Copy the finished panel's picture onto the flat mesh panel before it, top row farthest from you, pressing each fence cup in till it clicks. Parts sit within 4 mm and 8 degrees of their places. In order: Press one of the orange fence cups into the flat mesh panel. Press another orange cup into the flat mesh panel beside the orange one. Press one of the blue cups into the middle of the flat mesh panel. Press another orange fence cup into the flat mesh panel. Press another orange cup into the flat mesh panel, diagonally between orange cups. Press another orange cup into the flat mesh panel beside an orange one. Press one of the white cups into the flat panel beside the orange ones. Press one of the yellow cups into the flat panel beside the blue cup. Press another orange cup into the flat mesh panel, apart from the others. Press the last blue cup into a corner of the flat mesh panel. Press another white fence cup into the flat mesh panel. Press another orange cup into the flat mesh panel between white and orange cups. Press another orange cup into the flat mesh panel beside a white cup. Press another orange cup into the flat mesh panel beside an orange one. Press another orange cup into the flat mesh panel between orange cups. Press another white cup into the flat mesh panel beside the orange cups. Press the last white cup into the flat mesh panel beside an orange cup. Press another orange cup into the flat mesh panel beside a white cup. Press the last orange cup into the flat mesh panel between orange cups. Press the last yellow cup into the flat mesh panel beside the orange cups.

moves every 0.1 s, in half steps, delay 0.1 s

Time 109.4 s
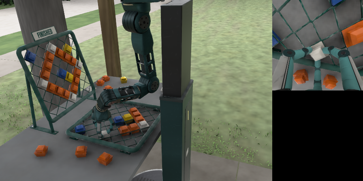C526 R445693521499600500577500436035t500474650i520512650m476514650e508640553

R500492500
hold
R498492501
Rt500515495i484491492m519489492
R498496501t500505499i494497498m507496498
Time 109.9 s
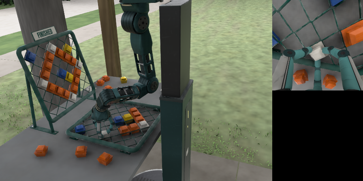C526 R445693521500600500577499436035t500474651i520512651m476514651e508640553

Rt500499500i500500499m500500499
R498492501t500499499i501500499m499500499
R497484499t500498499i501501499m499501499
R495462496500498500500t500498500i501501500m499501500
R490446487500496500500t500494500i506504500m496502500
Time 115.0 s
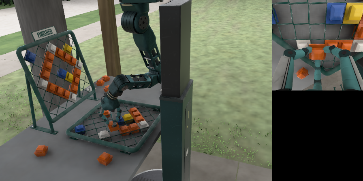C526 R458681526500600500598500482037t500474652i524514652m477513651e523633568

R498540501i476484486
R498550501i476484486
R500550500i476484487
R500546500i476484487
R500540500i476484487
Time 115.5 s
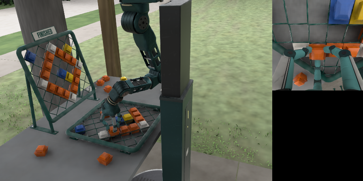C526 R458690526500600500598500483037t500474652i524514652m477513651e523633568

R500532500
R500532500
R498514501
R498496501
R500492500
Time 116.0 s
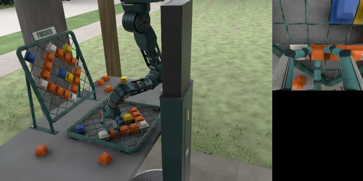C526 R458693526500600500599500483037t500474651i524514651m477513651e524633568

Ri475485487m524486487
hold
hold
R498496501t500510496i487492494m512493494
R498498501t500501500i500500501m501500500
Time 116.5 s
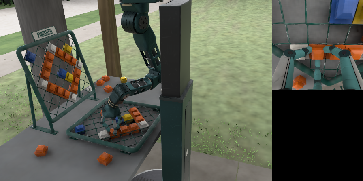C526 R458693526500600500599500483037t500474652i524514652m477513651e523633568

R498492501t500499500i501500500m499500500
R500484500t500499500i501501500m499501500
R500462496t500498499i501501499m499501499
R498446485t500498499i501501499m498501499
R494454452500496500500t500491500i507504500m492504500
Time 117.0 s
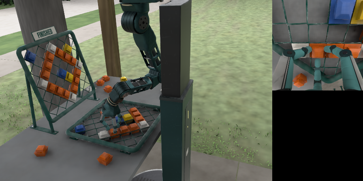C526 R458687525500600500598500483042t500471652i526515652m475514651e522633568

R491476419502492499500t500491501i507504501m491505501
R489492397501492497500t500492501i506504501
R487498386499492498500
R488500383500492500500
R488500383500490500500
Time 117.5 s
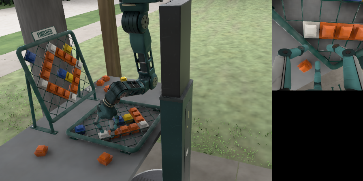C526 R456682506500600500599500488061t500461652i534519653m467519652e506639559

R489500392500490500500
R489500401499492498500
R491504424497494499500
R494508443
R497512472
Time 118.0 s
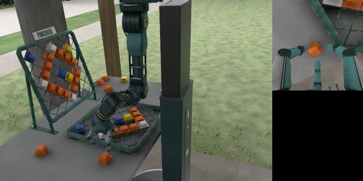C526 R453683479500600500600500496062t500461652i534520653m466520652e494641537

R499512491
R501510502
R501504502500498500500
hold
hold
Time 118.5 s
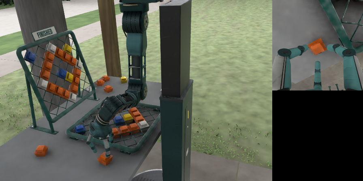C526 R453685475500600500600500497062t500461652i534520653m466520652e494641535

R499522498t500502500i497498500m502499500
R499542498500498500500t500508500i492496500m507496500
R498544501t500512500i489494500m510494500
R498528501t500512500i489494500m510494500
R500514500t500510500i495497500m509495500
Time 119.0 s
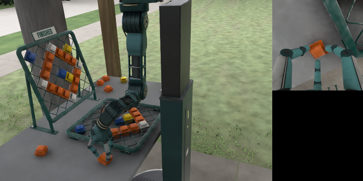C526 R452691475500600500600500498048t500468652i528516653m472516652e494641536

Rt500501500i498499499m501500500
Rt500507497i487493494m510494496
R500502500t500516493i478487488m520489490
R500478500t500522490i471483483m526485485
R500452500
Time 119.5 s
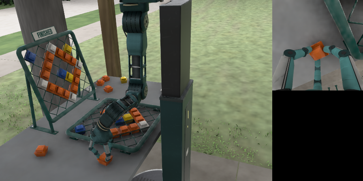C526 R452693475500600500600500498039t500473652i524514653m476514652e494641536

R499434503t500515494i485492493m519489491
R497434511500502500500t500514494i487492494m518490492
R492450533500510500500
R487472559502520499500t500516494i485491493m519488491
R483490588502530499500t500517493i483491492m520487490
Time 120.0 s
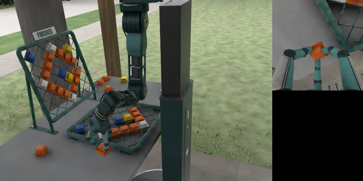C526 R452679478500600499600500495035t500473652i520512651m476514652e494641535

R479496604500536500500m520487490
R477500612500538500500m520487490
R476500615500538500500t500519492i481489490m523486488
R475500613503538501500t500521490i479488488m525484486
R476500611503538501500m525484486
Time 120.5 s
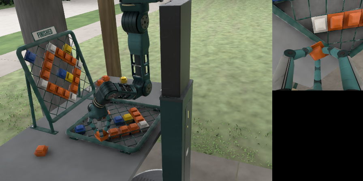C526 R446677504501600499594499465035t500474652i520511651m476514652e500641548

R477500605503536501500m525484486
R480502599501532502500m525483486
R484506578501526502500m525483486
R487510557503518501500m525483486
R492516528503510501500m525483486
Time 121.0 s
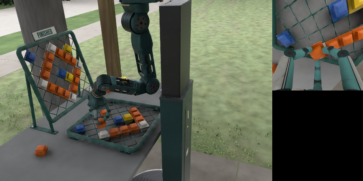C526 R441678531500600499578499437034t500474652i520511651m476514652e510640550

R496520509m525483486
Ri479488489m524483486
R500504500m524483486
Rm524482486
Rt500518492i482490491m521484488
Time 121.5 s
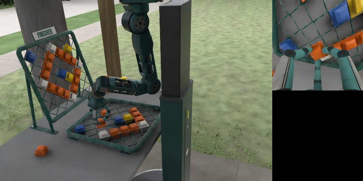C526 R440681534500600500576500435034t500474652i520511651m476514652e511640550

R500504500t499514494i487493494m517486491
R503522501m517486491
R505540501m517486491
R504550502m516486491
R501548502t499515494m516485491
R500544500t499515494i487493494m516485491
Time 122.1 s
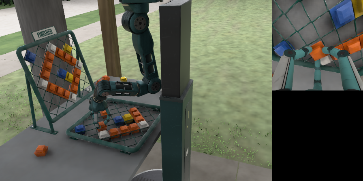C526 R440688534500600500576500435035t500473652i520511651m476514652e513639551

R500540500t499515494m516485491
R500532500i486492493m517485490
R500532500t500517493i480489489m521488490
R500516500t500519492i478487488m524486488
R495502499502500499500t500520491i477487487m525486487
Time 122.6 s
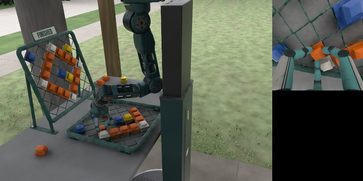C526 R440693534498600500576501435034t500474651i520511650m476514651e514639551

hold
R495502499500500500500
hold
hold
R495496499
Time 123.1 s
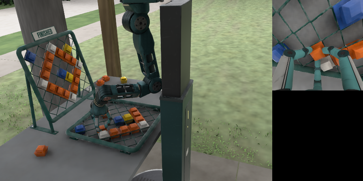C526 R440693534498600500576501435034t500474651i520511650m476514651e514639551

R495488499
hold
R495488499
hold
hold
